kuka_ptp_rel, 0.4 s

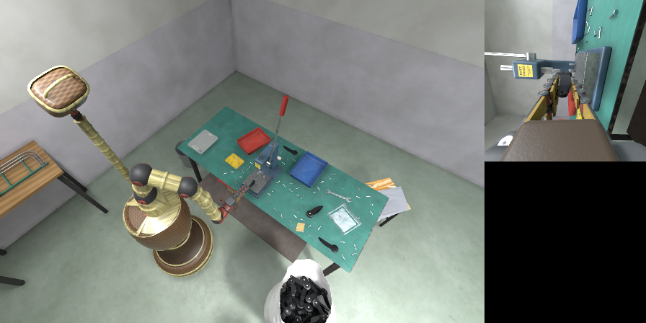R joints 39 16 85 69 124 84 -88, 598 -161 820, 96 29 -1, 1 -10 -100, 27. Torso joints 165. Base. Camera 230 -825 2293, 26 49 -83, 86 -52 -4

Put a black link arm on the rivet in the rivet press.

PTP_REL {A1 -2.31, A2 2.60, A3 -5.53, A4 6.46, A5 5.00, A6 1.10, A7 37.34}
GRIP(0.0)
